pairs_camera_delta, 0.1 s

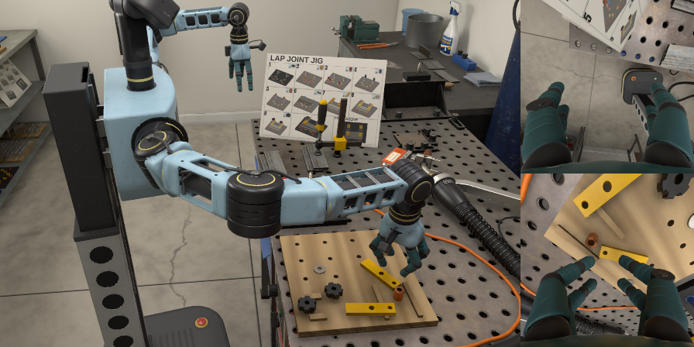R 294 187 994, 8 78 62, -78 -33 53, 31, tips 18 -24 131, 19 23 131, -19 23 131, -19 -23 131. L -68 -320 1596, 1 85 53, 27 50 -82, 112, tips 19 66 131, 19 -66 131, -19 -66 131, -19 66 131. Base. Camera 777, -1 -85 -53

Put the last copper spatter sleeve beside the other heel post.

R: position x=+12 y=+26 z=-16 rotation rx=-0.4 ry=+4.1 rz=+2.0 grip=-1 index index_x=+0 index_y=+0 index_z=+0 middle middle_x=+0 middle_y=+0 middle_z=+0 ring ring_x=+0 ring_y=+0 ring_z=+0 | L: position x=+0 y=+0 z=+0 | base forward=+0 left=+0 turn_left=+0.0
